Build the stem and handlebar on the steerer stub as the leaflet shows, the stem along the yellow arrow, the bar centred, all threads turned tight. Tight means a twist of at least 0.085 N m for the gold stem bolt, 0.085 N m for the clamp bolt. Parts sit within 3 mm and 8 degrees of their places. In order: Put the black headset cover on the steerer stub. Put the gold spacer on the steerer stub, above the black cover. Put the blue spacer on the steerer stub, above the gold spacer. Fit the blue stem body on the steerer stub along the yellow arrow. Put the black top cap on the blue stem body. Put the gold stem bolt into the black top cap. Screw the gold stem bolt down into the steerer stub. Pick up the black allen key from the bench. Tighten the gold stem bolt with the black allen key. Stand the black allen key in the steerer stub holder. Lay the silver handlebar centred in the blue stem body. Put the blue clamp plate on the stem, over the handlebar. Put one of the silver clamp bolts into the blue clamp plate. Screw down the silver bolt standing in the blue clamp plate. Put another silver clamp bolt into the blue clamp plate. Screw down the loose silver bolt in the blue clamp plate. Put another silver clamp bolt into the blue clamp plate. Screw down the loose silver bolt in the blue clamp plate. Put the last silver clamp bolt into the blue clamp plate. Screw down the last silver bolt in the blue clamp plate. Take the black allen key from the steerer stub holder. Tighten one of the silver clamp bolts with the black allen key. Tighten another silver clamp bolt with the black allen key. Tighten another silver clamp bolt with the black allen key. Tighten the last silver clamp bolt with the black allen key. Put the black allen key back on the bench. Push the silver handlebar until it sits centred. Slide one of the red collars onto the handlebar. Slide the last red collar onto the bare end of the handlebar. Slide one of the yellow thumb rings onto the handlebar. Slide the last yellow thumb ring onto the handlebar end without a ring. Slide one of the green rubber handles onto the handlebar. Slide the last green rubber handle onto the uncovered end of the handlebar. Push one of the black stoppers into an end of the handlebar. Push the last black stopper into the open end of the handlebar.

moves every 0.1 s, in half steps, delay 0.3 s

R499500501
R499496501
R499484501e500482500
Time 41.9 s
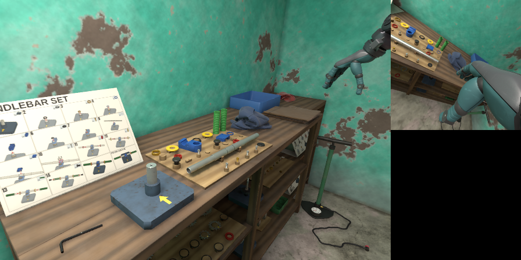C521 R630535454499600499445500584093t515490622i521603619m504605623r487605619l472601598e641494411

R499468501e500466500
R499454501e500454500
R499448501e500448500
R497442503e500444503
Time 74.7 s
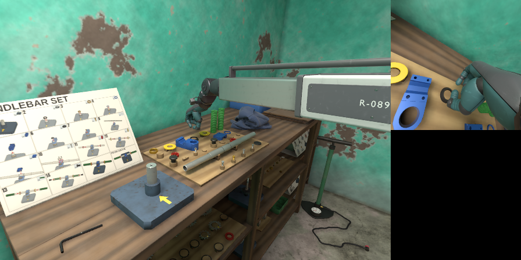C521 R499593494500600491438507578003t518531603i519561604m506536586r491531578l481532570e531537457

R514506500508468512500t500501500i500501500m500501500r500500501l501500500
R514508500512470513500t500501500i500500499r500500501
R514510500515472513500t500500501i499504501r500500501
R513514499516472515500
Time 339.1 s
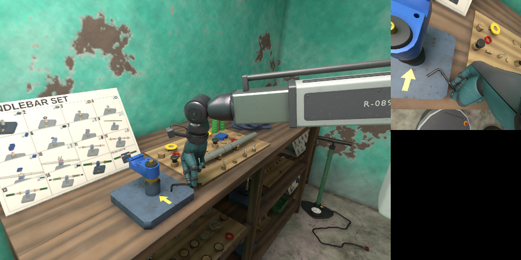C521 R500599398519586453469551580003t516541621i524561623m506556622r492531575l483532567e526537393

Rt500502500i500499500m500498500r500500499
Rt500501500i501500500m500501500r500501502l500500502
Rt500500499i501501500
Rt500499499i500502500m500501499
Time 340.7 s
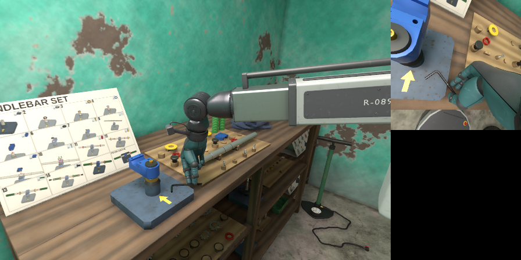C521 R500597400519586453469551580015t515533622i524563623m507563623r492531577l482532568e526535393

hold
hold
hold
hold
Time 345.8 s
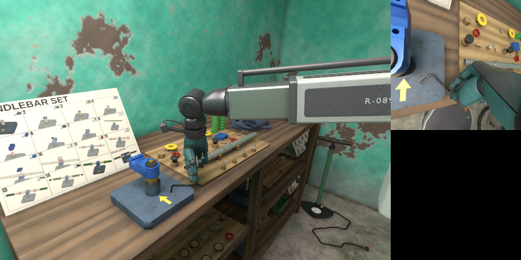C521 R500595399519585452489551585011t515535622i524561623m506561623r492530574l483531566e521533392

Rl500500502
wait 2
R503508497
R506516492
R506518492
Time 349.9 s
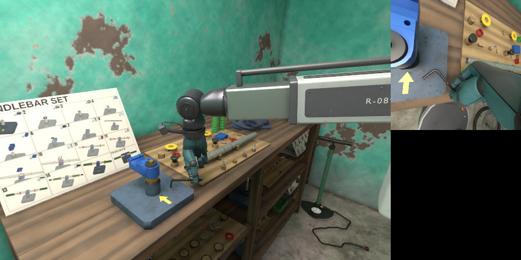C521 R501594397522584450484554583001t515539622i523555621m507554623r492529564l483531557e521532392

R487488507478472512500
R487488507480472513500
R487490507481472515500
R487490507482472516500
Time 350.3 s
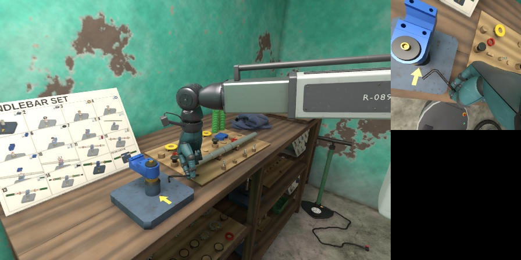C521 R498591398528577443464564568001t515539622i523555621m507554623r492529564l483531557e521531400

R487488507482474516500
R487486507482474519500
R486488508484474521500
R487488507485474522500
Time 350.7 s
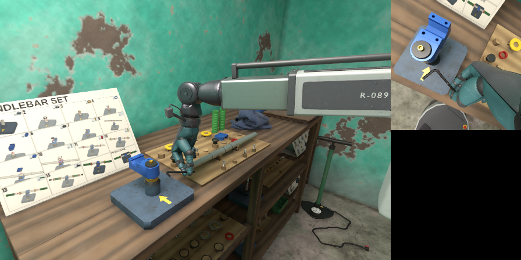C521 R495588398532573439443566549001t515539622i523555621m507554623r492529564l483531557e520530407

R487488507486476524500
R487486507488476525500
R489486505488476525500
R489488505489478527500
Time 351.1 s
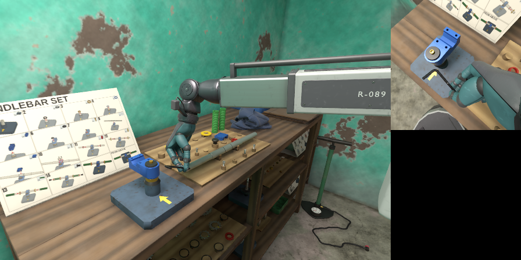C521 R492586400532571437425559529001t515539622i523555621m507554623r492529564l483531557e521531414

R489488505489480529500
R489486505492480529500
R487486507492480529500
R487486507493482531500
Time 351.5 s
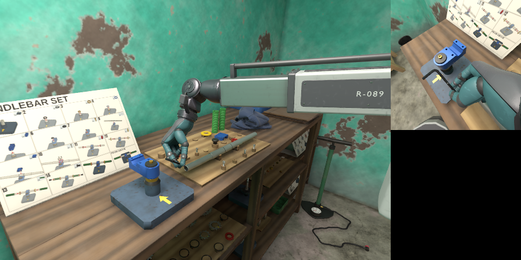C521 R489583400528573437410543510001t515539622i523555621m507554623r492529564l483531557e522532419

R489486505495484532500
R490486504495486532500
R490486507496486534500
R490486507497488535500
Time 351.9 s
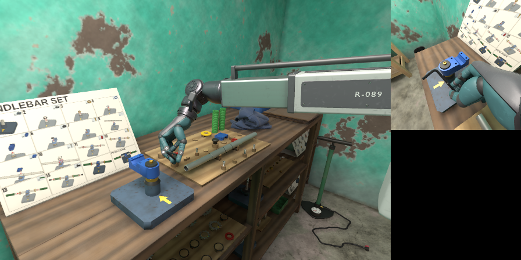C521 R485580401519576438402521495001t515539622i523555621m507554623r492529564l483531557e524534423

R489486505499490534500
R489486505500492535500
R489486505502492537500
R491488505503494535500
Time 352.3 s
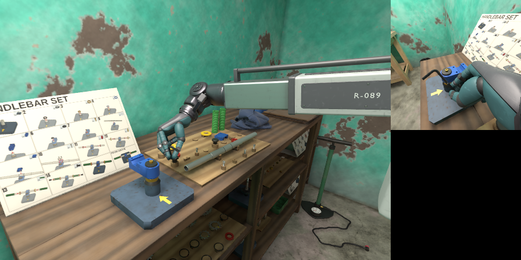C521 R482577402505578438401495486001t515539622i523555621m507554623r492529564l483531557e527536426

R489486505503496535500
R489486505506498536500
R490486504507500537500
R490486504507502537500
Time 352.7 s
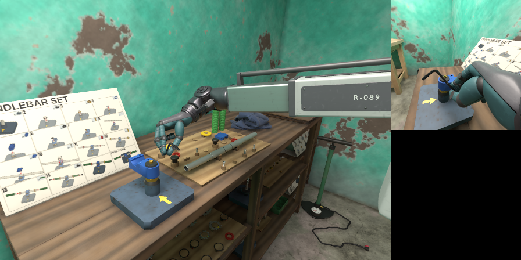C521 R479574403486579440407469480001t515539622i523555621m507554623r492529564l483531557e530540427

R490488504509504536500
R490488504510506534500
R490486504512508533500
R490486504512510533500
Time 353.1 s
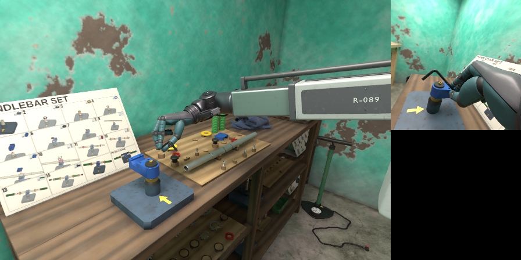C521 R475571404464576445419446478001t515539622i523555621m507554623r492529564l483531557e534543426

R489488502512512533500
R487488504513514532500
R489488502515514530500
R489488502516516529500
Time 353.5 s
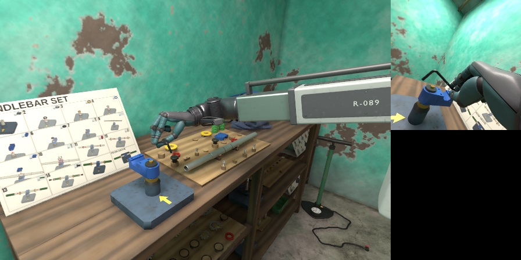C521 R472568405442568456433429478001t515539622i523555621m507554623r492529564l483531557e538547422

R487486504516518526500
R487488501518520525500
R487492501516522523500
R490502501512518519500t500511496i500497499l501500500
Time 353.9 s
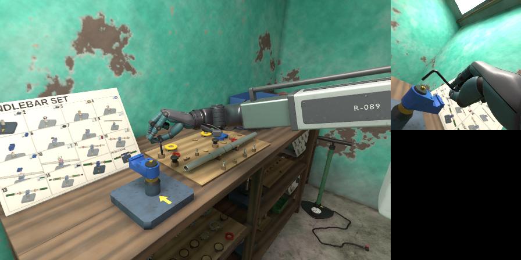C521 R468564406424558472447419476001t515539622i523555621m507554623r492529564l483531557e540550417

R493512501509512513500
R496510501505506506500
hold
hold
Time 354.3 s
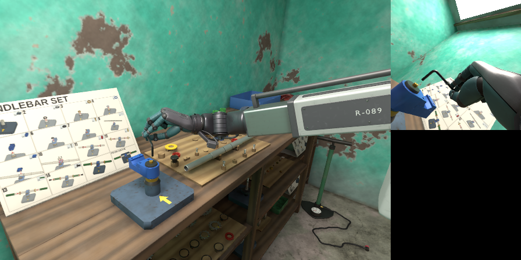C521 R466564406414549489455415473001t515539622i524555621m507554623r492529564l483531557e540554411

R501502501494498497500
R503502500490496495500
hold
R501500501
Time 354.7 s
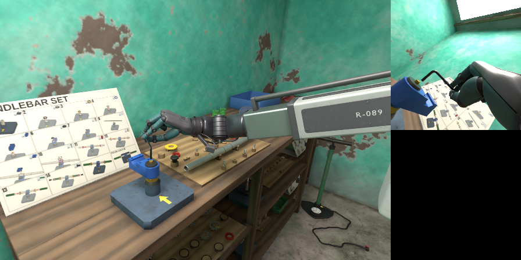C521 R465565406414549488455415474001t515539622i524555621m507554623r492529564l483531556e540555410

hold
Rt501512495
hold
R500502503497502500500
R500504503
hold
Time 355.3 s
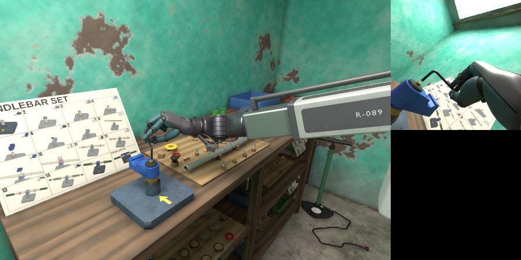C521 R466565406414550486454415476001t515539622i524555621m507554623r492529564l483531556e540555411

hold
R501502501
R501504501
hold
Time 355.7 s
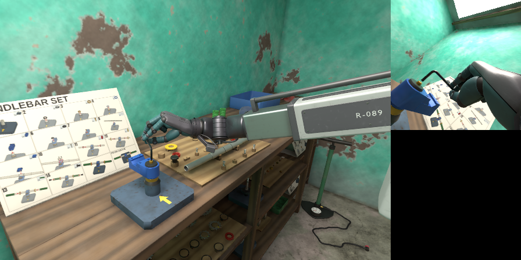C521 R465566406414550486454414477001t515539622i524555621m507554623r492529564l483531556e540555410

hold
R501502504
hold
R501502501t502512496m499493497
hold
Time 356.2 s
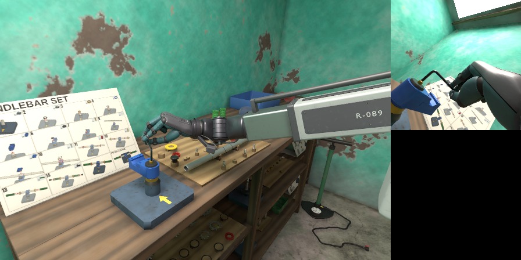C521 R465567406414550486454414477001t515539622i524555621m507554623r492529564l483531556e540556410

R500502503
hold
R500502503
hold
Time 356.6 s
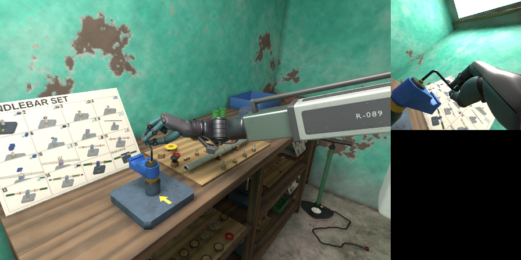C521 R465567406414550486454414477001t516539622i524555621m507554623r492529564l483531556e540556410

hold
hold
R500500503500496500500
R498500504500490500500
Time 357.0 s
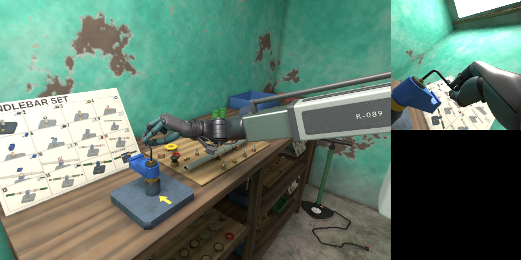C521 R465568406414550486454414477001t516539622i524555621m507554623r492529564l483531556e540557410

hold
hold
R503498503500504500500
R504498504500510500500
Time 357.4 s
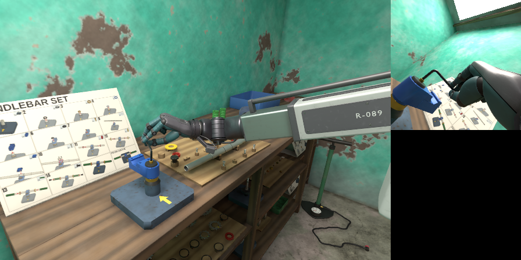C521 R465568406415550483455414475001t516539622i524555621m507554623r492529564l483531556e539557413

hold
R501500501500504500500
R503500500500508500500
R504500499500512500500
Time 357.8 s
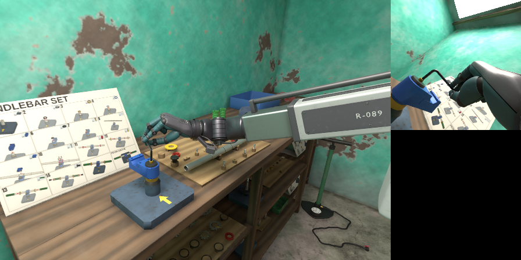C521 R465567406414550486454414477001t516539622i524555621m507554623r492529564l483531556e540556411

hold
hold
R499498501499494501500
R494500500499488501500
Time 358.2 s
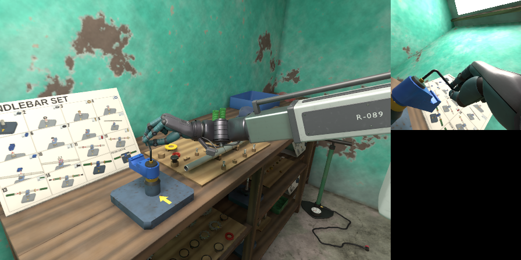C521 R466568406414550492452415480001t516539622i524555621m507554623r492529564l483531556e542556408

hold
R500500503500496500500
R501498501500492500500
R499498501500488500500
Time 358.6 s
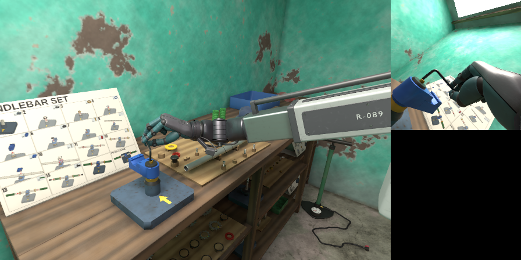C521 R465568405414549487454414478001t516539622i524555621m507554623r492529564l483531556e540557410

R499500501
R499500501500496500500
R500500503500494500500
R500500506500492500500
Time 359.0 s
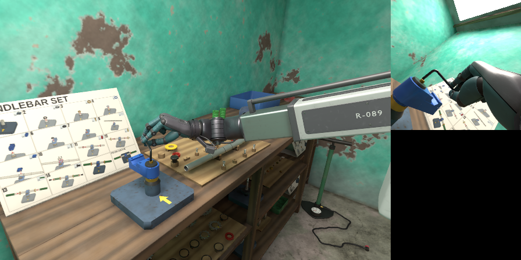C521 R465568405415550482455414475001t516539622i524555621m507554623r492529564l483531556e539557412

hold
hold
R506498503500510500500
R508500503500520500500
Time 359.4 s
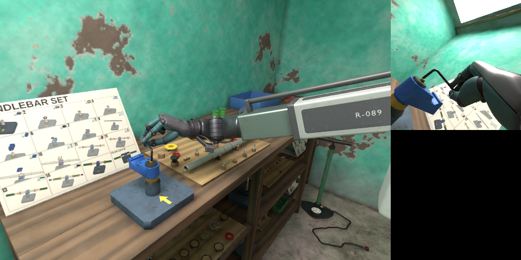C521 R465568405416550479456414473001t516539622i524555621m507554623r492529564l483531556e537557415

R511500503500522500500
R510502505500522500500
R506502503500514500500
hold
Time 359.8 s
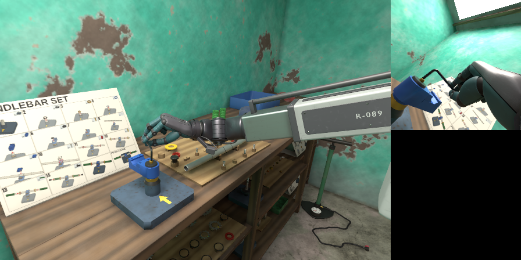C521 R466568406414550487454414477001t516539622i524555621m507554623r492529564l483531556e540557411

R496498501500492500500
R493498501500484500500
R497500503500488500500
R500500503
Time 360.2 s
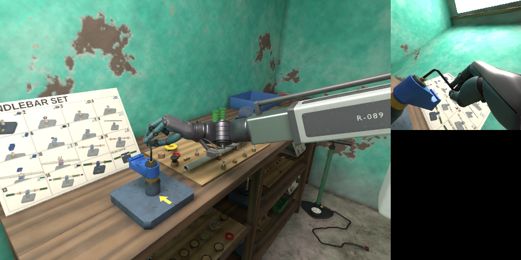C521 R466568406414550491453414479001t516539622i524555621m507554623r492529564l483531556e542557408

hold
Rt501513494i499497499m499494497
hold
hold
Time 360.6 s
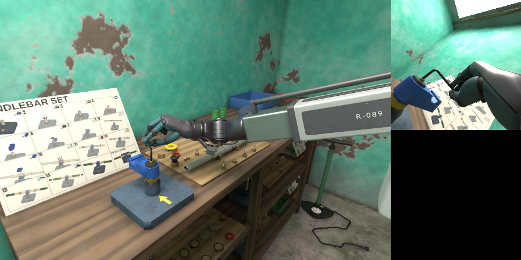C521 R465568406414550487454414477001t516539622i524555621m507554623r492529564l483531556e540557410

R501494501
R501490501
R501488501
R501488501
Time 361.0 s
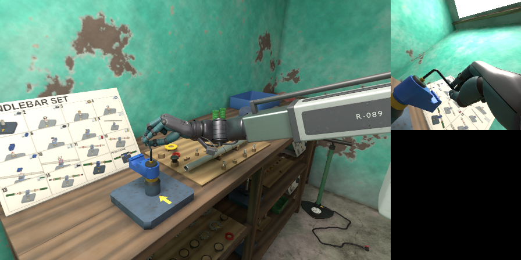C521 R465567406414550487454414477000t516539621i524555621m506554623r492529564l483531556e540556410

hold
R500496503
R500498503499500501500
hold
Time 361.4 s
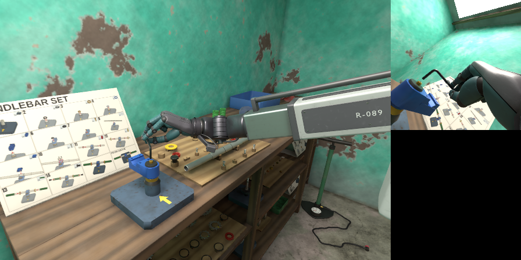C521 R466566406414550487454414477000t516539621i524555621m506554623r492529564l483531556e541555410

hold
R501502501504500502500
R501506501508500503500
R500504503506500503500
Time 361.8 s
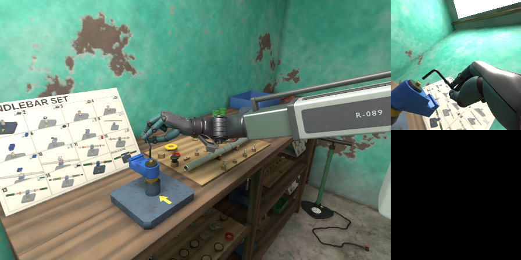C521 R465565406414549487454414477000t516539621i524555621m506554623r492529564l483531556e540555410

R500502503
R501502501
R501502501t500512495
R500502503
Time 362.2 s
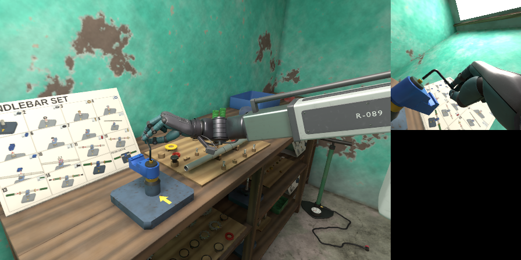C521 R465566406413548489456414474000t516539621i524555621m506554623r492529564l483531556e540556410

hold
R501502501
R501502501
hold
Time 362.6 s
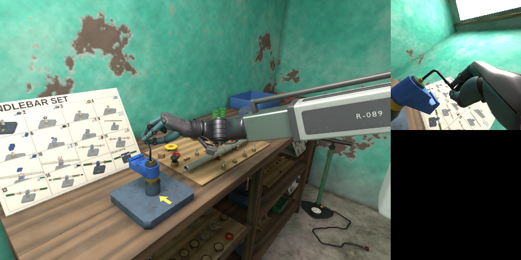C521 R465567406413548489456414474000t515539621i524555621m506554623r492529564l483531556e540556410

hold
R501502504
R501504504
hold
hold
